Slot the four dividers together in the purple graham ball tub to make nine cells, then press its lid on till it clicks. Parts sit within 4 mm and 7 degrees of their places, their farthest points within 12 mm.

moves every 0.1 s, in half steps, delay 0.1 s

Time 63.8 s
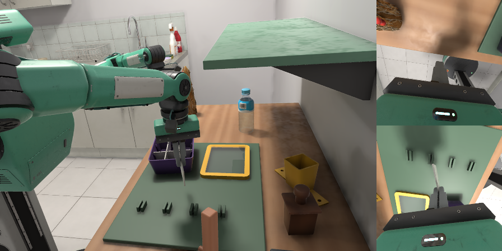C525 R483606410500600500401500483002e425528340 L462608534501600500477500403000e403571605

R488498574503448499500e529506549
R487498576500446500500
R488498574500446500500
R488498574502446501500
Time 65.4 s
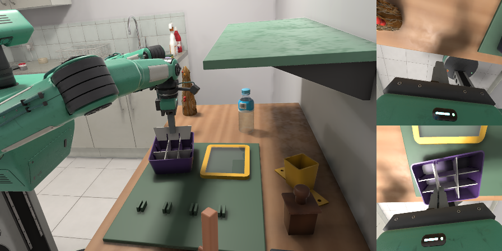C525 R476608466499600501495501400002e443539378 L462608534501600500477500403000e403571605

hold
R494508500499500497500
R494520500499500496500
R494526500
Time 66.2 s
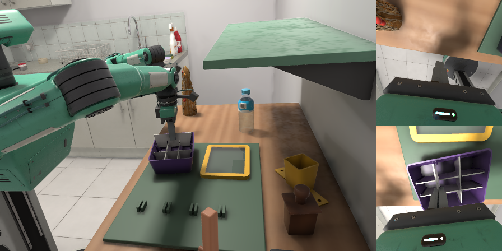C525 R475615466501600501494501400002e444540379 L462608534501600500477500403000e403571605

R498514499
R496514499
R496514499
hold
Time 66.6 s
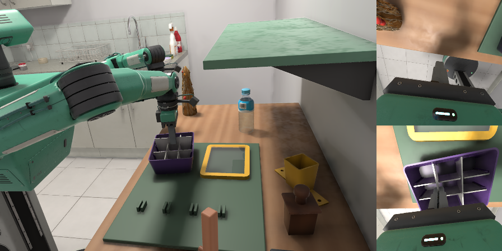C525 R475619466501600501494501400002e444542379 L462608534501600500477500403000e403571605

R499502497
hold
hold
R497508497
R497520497
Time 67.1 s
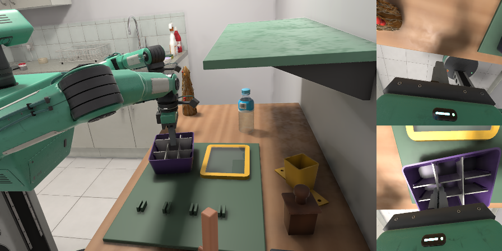C525 R475620466501600501494501400002e445543379 L462608534501600500477500403000e403571605

R498522499
R498516499
R496508499
hold
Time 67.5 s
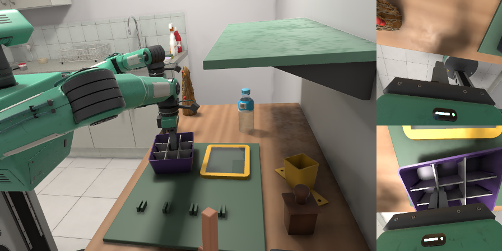C525 R475624466501600501494501400002e445545379 L462608534501600500477500403000e403571605

hold
R496504499498500499512 L512500485
R496502499 L528504470
R497486497 L549510452
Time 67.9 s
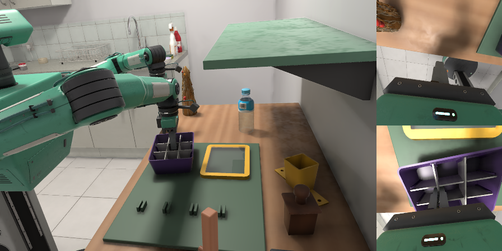C525 R475624466501600500494500400013e445545379 L464608532501600500477500403000e405571604

R499464496 L565512438
R503448492 L573514427e593488449
R510444484 L578514424e594488440
R524462464500504500500 L581514423e592490433
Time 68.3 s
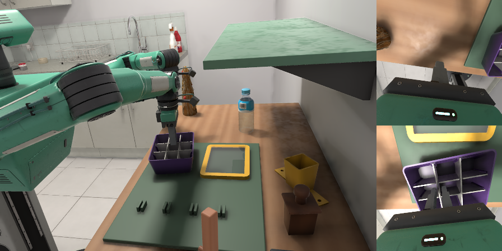C525 R476617465501600500494500400014e444542379 L478612519500600500477500403000e422569596

R537484443502506501500 L579516422
R552498425502506501500 L581516423
R560504417500508500500 L581516423
R560504415500508500500e495510460 L578514424
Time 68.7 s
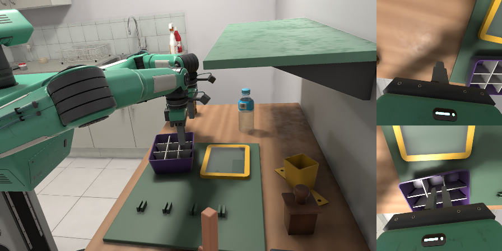C525 R485614453501600501490501400014e443542371 L496615503500600500477500403000e440568581

R560504415500508500500e496514463 L578516424
R560502415498508499500e498520465 L580516425
R558504415498510499500e498520470 L580516425
R560506415500510500500e499520474 L574520431
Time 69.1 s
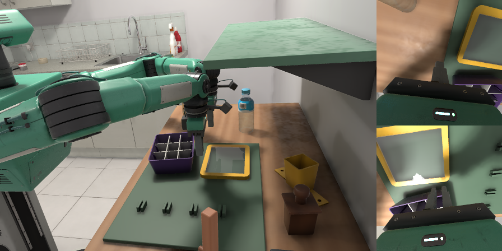C525 R497615437501600500485501401014e442544362 L511619489500600500477500403000e454569563

R557512419500508500500 L565526438
R545530435500506500500 L543530458
R529546455 L520530480
R514548479 L506518496
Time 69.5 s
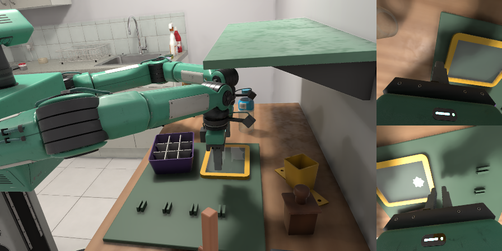C525 R511620419500600501479501402014e442549356 L525626475500600500477500403000e463571547

R503536492
R498520499
hold
hold
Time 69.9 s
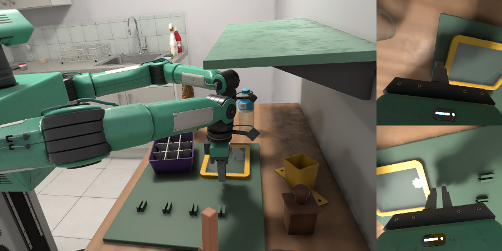C525 R512626418501600500479501402014e443554355 L526627475501600500477500403000e463572546

hold
hold
L497498501
hold
L497498501
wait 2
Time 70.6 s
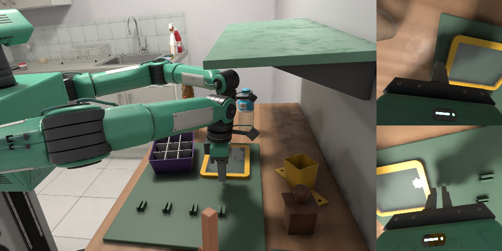C525 R512626418501600500479501402014e443554355 L526627476501600500477500403000e463572546

hold
R501506509501502498486 L498510493
R505514517 L498522489
R503520514500500500500 L497526490
R502518507 L496520494
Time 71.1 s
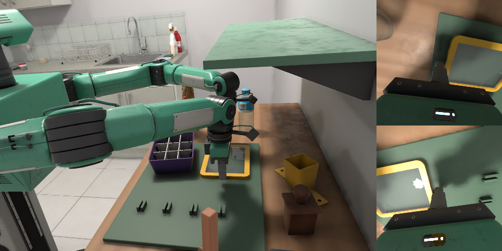C525 R513628420502600501478501402000e444555357 L526630474501600500477500403000e463574545

R498512506 L495510492
R497502508 L495502490
R499498508 L496498492
R500498506 L496498492
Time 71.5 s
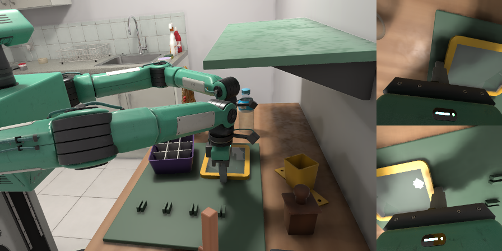C525 R513631422501600501478501402000e445557359 L525633473501600500477500403000e464575545

hold
hold
R499482504 L496482494
R499464504 L496464492
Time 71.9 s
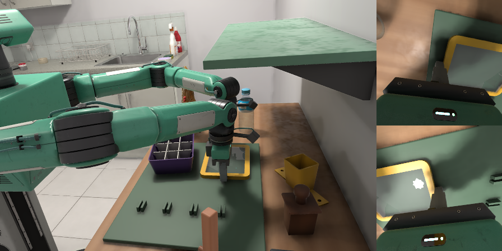C525 R513631422501600500478500402000e445557360 L525633473501600500477501403000e464575544

R496442505 L494442494
R492428505e492466504 L488428493
R478424509503498499500e490460498 L471422498
R464430512503496499500e486462491 L453430502500498500500
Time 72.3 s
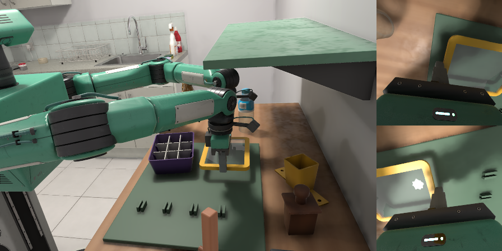C525 R513621422501600500478500402000e444551359 L525623473501600501477501403000e463570544

R443450518503492499500e485468482 L429450508499494502500
R428472523503490499500 L410472512497492501500
R418486526502490501500 L399488515497492501500e473496556
R414492526502490501500 L395494515497490501500e472498554
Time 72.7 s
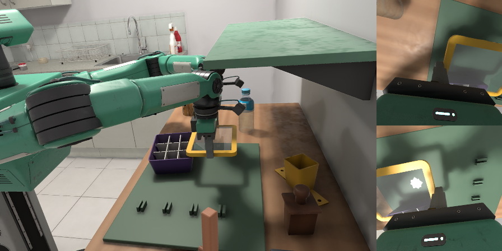C525 R502611425502600500483500402000e440543355 L512613476502600501481501402000e459566553

R415496524502490501500 L395496513499490502500e471498551
R417498525503490499500 L395498513499492502500
R421498525504490499500 L400498513497492501500
R427498525504492501500 L409498510497492501500
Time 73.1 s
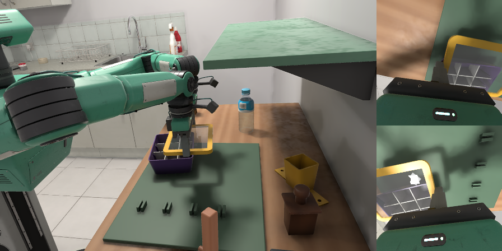C525 R485610429502600499489499401000e436539350 L491613480502600502488502401000e453565565

R446504519504494501500 L432504505
R467510514 L460510498497498501500
R484508509 L481510493
R493502508502498501500e502498507
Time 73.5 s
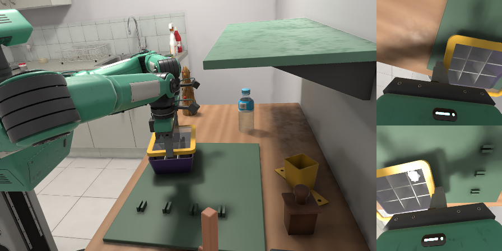C525 R474612431501600500494500400000e435538348 L477614483501600501493501400000e448566571

hold
hold
hold
R498498506
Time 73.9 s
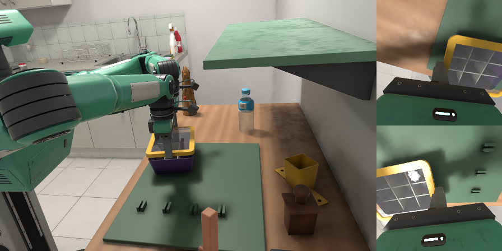C525 R473612431501600499494499400000e435537349 L476615484501600502493502400000e448567572

R498500506504500499500 L497496490498500499500
R497506508507500498500 L496500492500500500500
R495512507507500498500 L496504492501502498500
R495514507 L495508490
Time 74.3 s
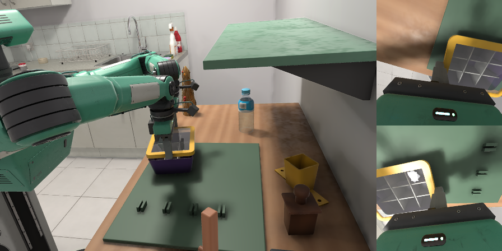C525 R473613432501600500494500400000e435538348 L476615484501600503493503400000e448567571

R497514508504500499500 L497510490
R497512508 L496512492
R497510508 L497510490
R498508506 L495508490
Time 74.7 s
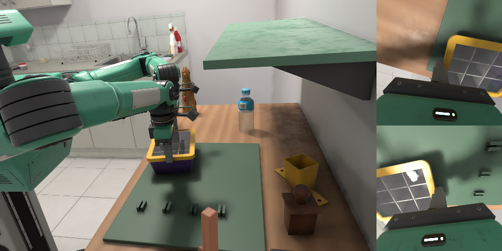C525 R473617432501600501494501400000e435540348 L476618484501600503493503400000e449568571

L497504490
R497500508
L496498492
hold
hold
